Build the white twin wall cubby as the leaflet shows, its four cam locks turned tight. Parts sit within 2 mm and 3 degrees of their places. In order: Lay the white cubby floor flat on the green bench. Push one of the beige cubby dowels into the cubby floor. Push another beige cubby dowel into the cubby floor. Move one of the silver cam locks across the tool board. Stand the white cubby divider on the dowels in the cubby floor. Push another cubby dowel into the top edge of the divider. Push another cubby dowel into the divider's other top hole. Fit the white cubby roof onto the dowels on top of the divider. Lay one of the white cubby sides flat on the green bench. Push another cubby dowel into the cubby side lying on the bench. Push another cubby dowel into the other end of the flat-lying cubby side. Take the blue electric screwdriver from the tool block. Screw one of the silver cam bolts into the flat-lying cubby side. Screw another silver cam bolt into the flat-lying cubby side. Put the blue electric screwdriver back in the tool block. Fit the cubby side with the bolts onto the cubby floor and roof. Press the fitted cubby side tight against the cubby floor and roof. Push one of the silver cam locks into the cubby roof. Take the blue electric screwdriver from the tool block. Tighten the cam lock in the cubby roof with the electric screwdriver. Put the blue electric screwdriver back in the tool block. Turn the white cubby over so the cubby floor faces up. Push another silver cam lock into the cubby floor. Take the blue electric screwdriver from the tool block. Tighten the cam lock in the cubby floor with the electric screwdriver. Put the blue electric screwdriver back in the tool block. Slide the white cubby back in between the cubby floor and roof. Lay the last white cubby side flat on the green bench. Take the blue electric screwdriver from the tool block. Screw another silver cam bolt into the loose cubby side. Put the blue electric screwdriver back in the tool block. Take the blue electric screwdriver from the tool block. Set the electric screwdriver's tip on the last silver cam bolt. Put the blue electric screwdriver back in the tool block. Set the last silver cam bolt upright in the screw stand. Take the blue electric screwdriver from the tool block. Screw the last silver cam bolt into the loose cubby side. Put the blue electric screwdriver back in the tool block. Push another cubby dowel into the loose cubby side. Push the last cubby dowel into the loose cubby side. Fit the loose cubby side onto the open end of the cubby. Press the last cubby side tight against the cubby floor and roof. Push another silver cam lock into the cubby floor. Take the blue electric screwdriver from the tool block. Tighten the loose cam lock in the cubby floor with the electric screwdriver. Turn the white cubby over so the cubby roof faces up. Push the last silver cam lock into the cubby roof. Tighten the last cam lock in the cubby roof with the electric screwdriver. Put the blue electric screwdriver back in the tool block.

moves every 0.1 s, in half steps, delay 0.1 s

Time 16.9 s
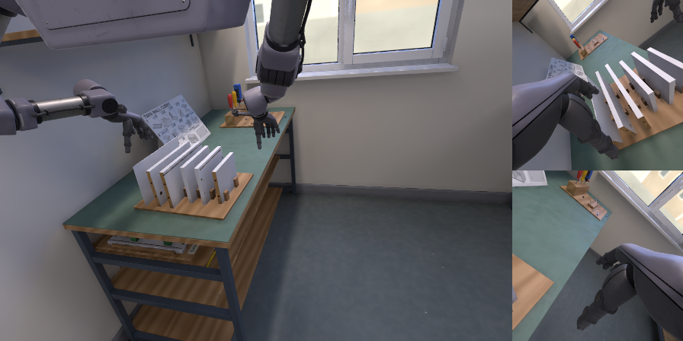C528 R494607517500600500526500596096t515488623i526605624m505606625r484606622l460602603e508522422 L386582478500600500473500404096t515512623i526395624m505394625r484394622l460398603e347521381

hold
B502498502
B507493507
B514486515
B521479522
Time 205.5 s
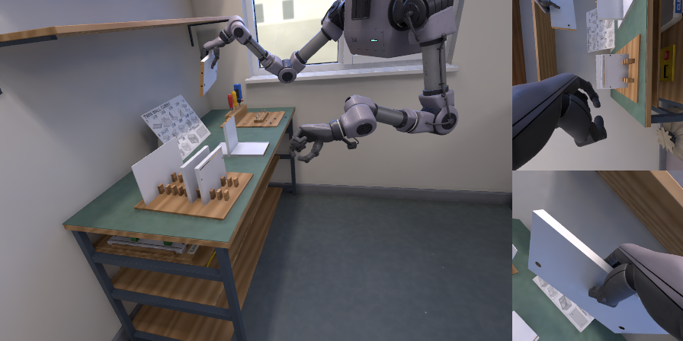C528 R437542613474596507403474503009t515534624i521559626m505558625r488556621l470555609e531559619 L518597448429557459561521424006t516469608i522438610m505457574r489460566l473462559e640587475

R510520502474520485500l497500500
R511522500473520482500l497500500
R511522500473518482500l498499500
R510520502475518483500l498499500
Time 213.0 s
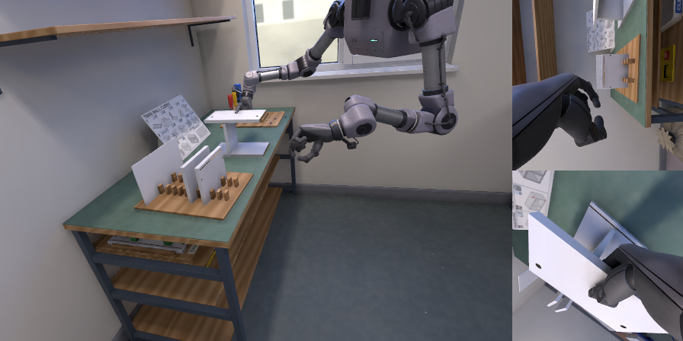C528 R462605609472500404490599503010t515532624i521557625m505556624r488555621l470556609e559561648 L518597448429557459561521424006t516469608i522438610m505457574r489460566l473462559e640587475

R506524500i498479491m500493497r500496498l500499500
R510526502
R510528502t506542479i498480490m500493496r500498499l500499500
R510526502
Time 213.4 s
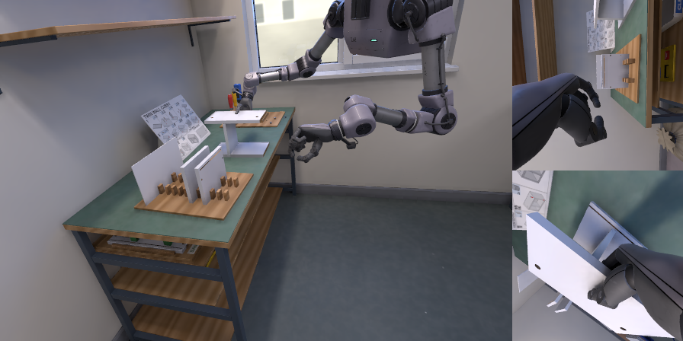C528 R462607609472499404489599502010t515528625i521553625m505553623r489552619l470555609e559561647 L517597448429557459561521424006t516469608i522438610m505457574r489460566l473462559e640587475

Rm500495497l500499500
hold
Rl500499500
Rl500499500
R506510502l500499500
R502502501l500499500
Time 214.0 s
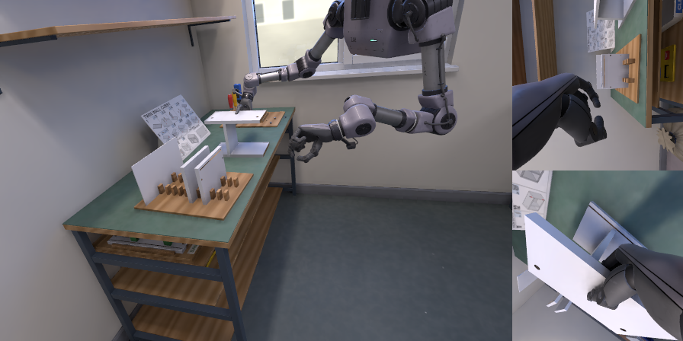C528 R462607609472499404490599502010t515527625i521552624m505552623r489552619l471554609e559561647 L517597449429557459561521424006t516469608i522438610m505457574r489460566l473462559e640587475

R502502501l500499500
Rl500499500
Rt505542480i498480490m500493497l500499500
hold
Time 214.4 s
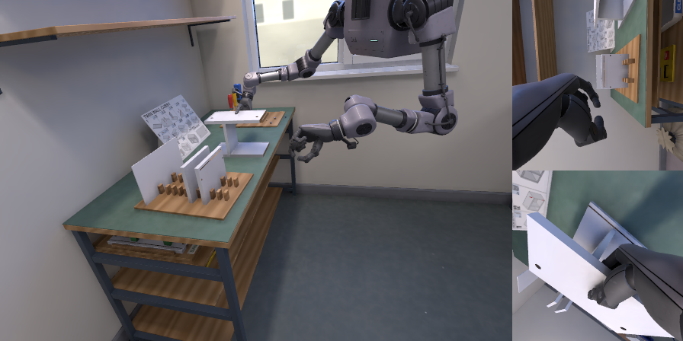C528 R461607609472500404490599503010t514530624i521555625m505554623r489553620l471552609e559561647 L518597448429557459561521424006t516469608i522438610m505457574r489460566l473462559e640588475

R501508503t504532488i499484493m500495497l500499500
Rt501512497i500494498m500498499r500499500
Rt501500500i500501500m500501500r500501500l500501500
Rt500500499
Rt500501499i500502500m500502500r500502500l499502500
